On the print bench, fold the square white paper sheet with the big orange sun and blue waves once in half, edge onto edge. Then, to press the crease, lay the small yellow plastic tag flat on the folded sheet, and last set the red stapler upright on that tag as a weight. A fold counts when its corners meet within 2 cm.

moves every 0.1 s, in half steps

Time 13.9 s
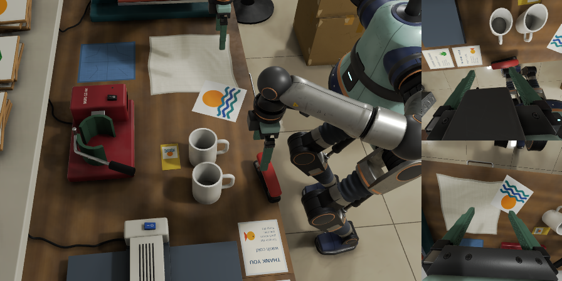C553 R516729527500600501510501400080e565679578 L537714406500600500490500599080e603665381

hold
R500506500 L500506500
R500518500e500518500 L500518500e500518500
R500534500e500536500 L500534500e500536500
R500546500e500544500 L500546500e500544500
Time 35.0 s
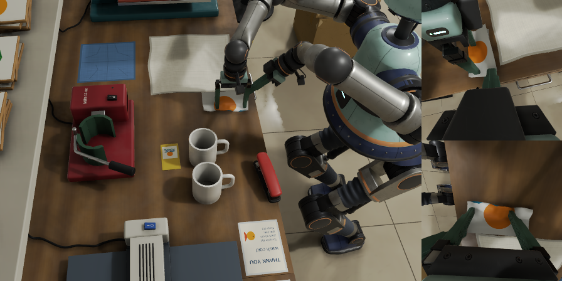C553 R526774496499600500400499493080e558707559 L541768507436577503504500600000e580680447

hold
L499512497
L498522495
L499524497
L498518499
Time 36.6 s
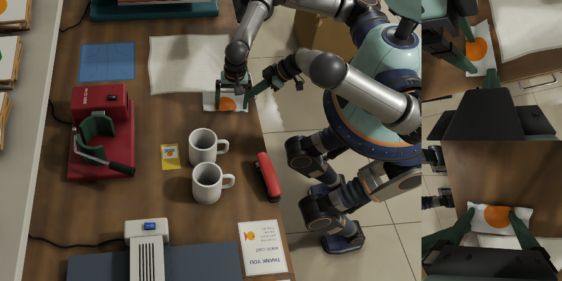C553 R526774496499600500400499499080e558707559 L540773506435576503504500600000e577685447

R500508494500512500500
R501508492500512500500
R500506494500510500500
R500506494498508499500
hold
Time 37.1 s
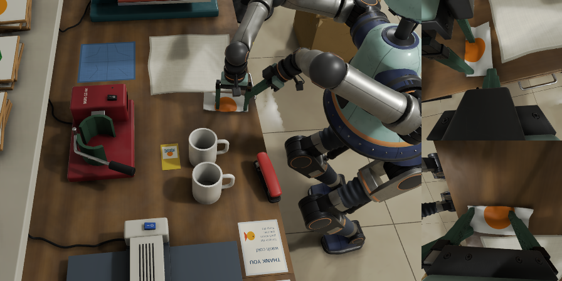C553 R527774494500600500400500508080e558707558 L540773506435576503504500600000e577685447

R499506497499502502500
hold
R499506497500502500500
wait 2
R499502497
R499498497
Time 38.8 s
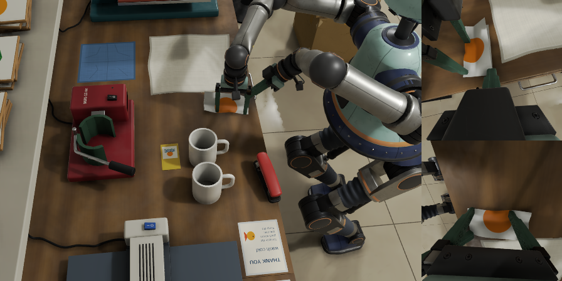C553 R526774491500600501400500509080e558707554 L540773506435576503504500600000e577685447

hold
L513488499
L525468497
L529452481500506496500
R499506497 L530450462498512493500
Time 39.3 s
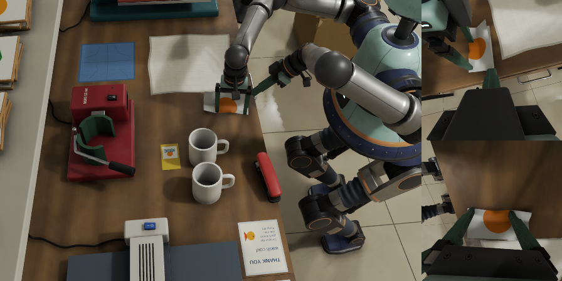C553 R526774491500600500400500509080e558707554 L545767504437577504506500600000e579680443

R499486491 L524456449498522488500
R495462481498500499500 L518468445498528484540e521472397
R479454466491506501500 L515476441497530481540
R465464458481512503460 L513480441494532483540
R454474458477518504460 L509482439492532482540
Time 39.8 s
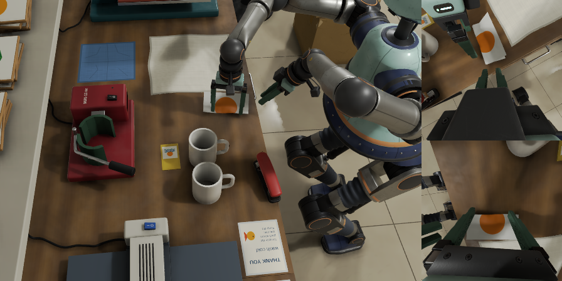C553 R521766483499600491401500516073e558705550 L550758488453586517534500594022e585674416

R449480461474520505460 L507484438492532482540
R447484460471522508460 L506486436491532484540
R446488464471522508460 L507488434489532485500
R445490465470522510460 L506490431487532484500
R446490464472522511500 L504492431487532484500e526522446
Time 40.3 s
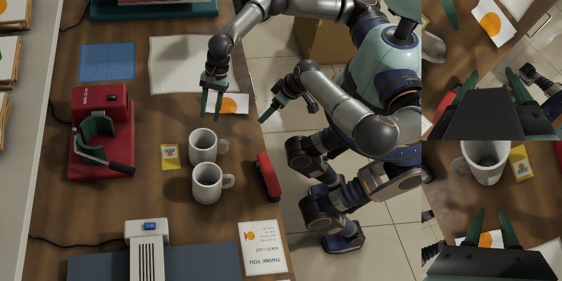C553 R508762473489594469406500534032e558708549 L552754471471593521558500582063e593680394

R445492465474520511500 L504492431488532487500e526520456
R443492465473520513500 L503492426486534486500e524520460
R445494465473522513500 L502494423485532488500e520520467
R447496464474522516500 L502496423485532490500e517518472
R446498464476522516500 L502498419483532489500e518514477
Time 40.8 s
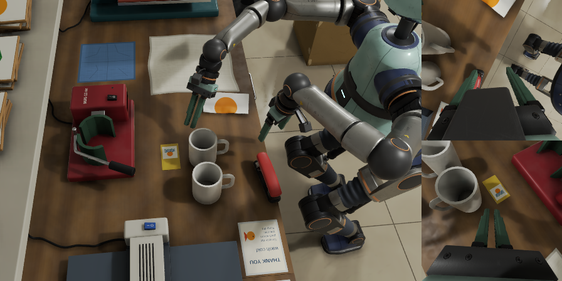C553 R491760462468580450416500554010e557713547 L553752449490598515582500558067e600686383

R448504462476522516500 L499500416483532489500e517514479
R451508461478520517500 L498502411484532492500e520514478
R461510463481516516500 L499504409483530493500e519514479
R476506478490510509500 L498508418485526494500e518512481
R491502494497504503500 L497510432489520496500
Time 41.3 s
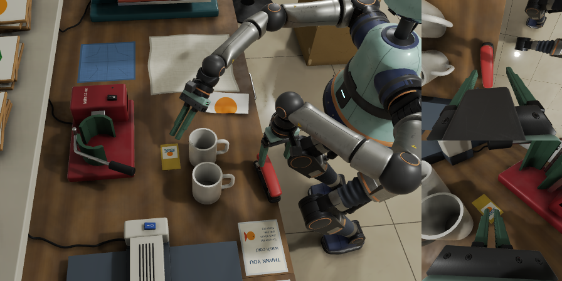C553 R481762454452567444424500565010e558718541 L553753426500600502594500534067e606690377

L498506461493510497500
R502502501 L501502487
hold
L500500500499500502500
hold
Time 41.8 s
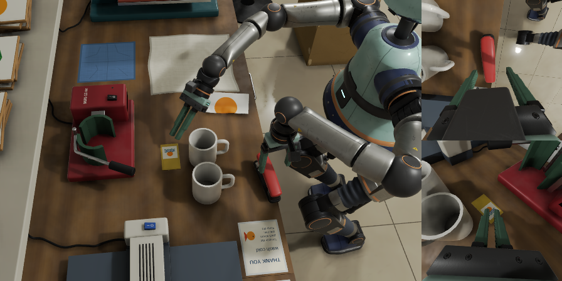C553 R481762454452567444424500565010e558718541 L553754422500600500595500531067e607691375

hold
R490522494
R481540488
R484542485497500501500
R488534491
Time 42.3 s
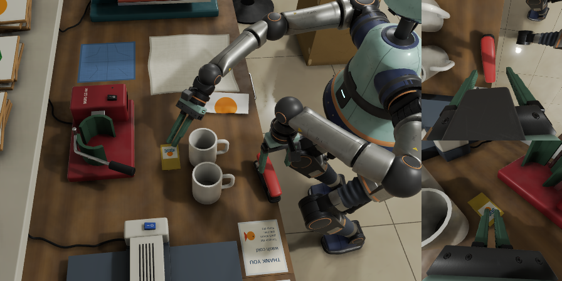C553 R479768452452567443424500565010e559722536 L553754422500600500595500531067e607691375

R495528496
R499522497
R500512500
hold
hold
R502506522505500498500
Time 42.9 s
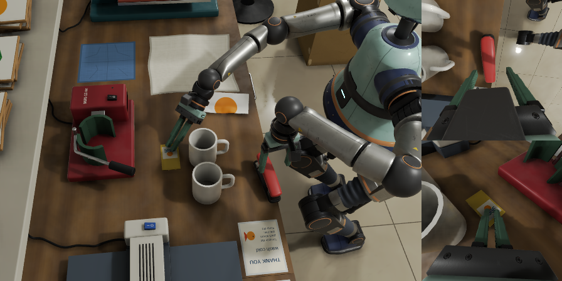C553 R478772451451566443424500565010e559725534 L553754422500600500595500531067e607691375

R503506546509500495500
R506506556510500491500
R511506554508500490500
R518504552510500491500
R523504550513500490500
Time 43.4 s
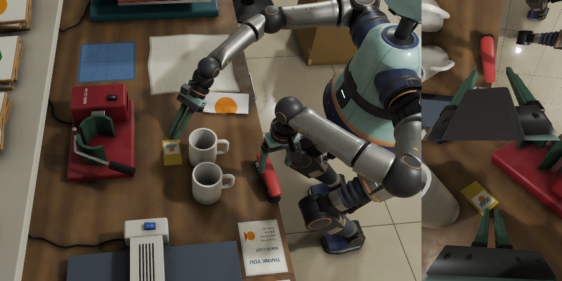C553 R480773464455573448424500565010e557722546 L553754422500600500595500531067e607691375

R532504545513500490500
R537500538510500491500
R543500532510500491500
R545500527510500491500
R547498518507500492500e502476527
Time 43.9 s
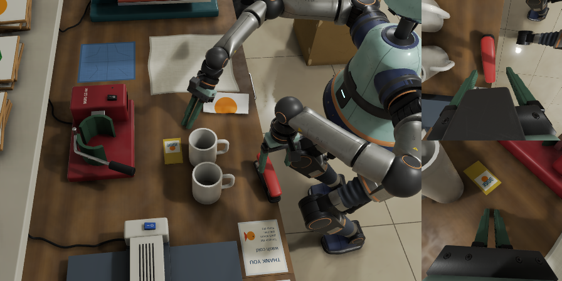C553 R490773474461581455424500565010e557717557 L553754422500600500595500531067e607691375

R544498513507498492540e506474524
R529484507504498495540e503478514
R510470502501494498540e502486507
R501470496500480500540
R500476494500466500540 L500502500
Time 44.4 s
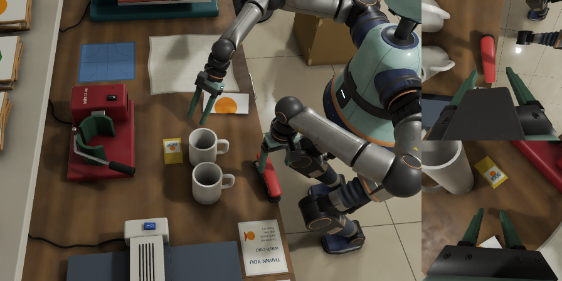C553 R497769476466584457422500562038e558712560 L553753422500600500595500531067e607691375

R499480491499462502535
R499480491497460501500
R502482490497460501500
R502484490497460501500
R501486492497460501500
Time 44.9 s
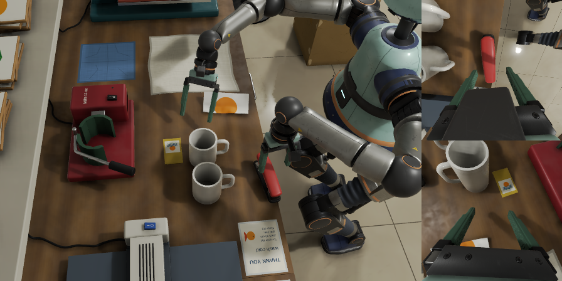C553 R497763474485583446404500526078e557716556 L553754422500600500595500531067e607691375

R500486494499460502500
R502490494499462502500
R504494495500466500500
R503498497500478500500
hold
